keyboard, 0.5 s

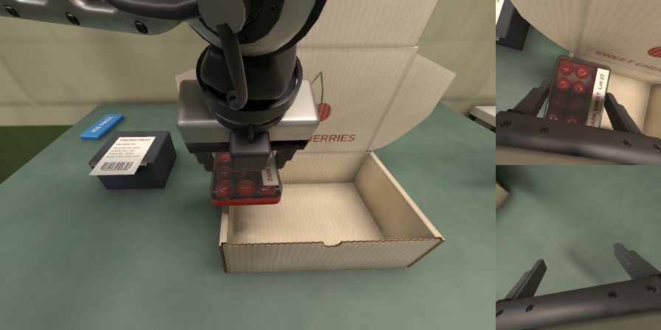R 506 199 307, -37 89 25, 57 0 82, 110. L -4 173 206, -4 90 44, 100 1 6, 86. Base. Head -1 41. Camera 309, 0 66 75, 100 0 0

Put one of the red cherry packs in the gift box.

L> d38 f5 w5 i1 e2 x2
